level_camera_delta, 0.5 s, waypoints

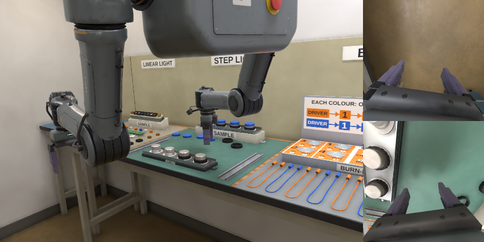R 103 374 1284, 0 100 0, 26 0 97, 74. L -384 318 894, 0 100 0, -78 0 -63, 94. Base. Camera 450, -1 21 98, 100 6 0

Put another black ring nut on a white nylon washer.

R594499562500399500500 L500500500 B500500500
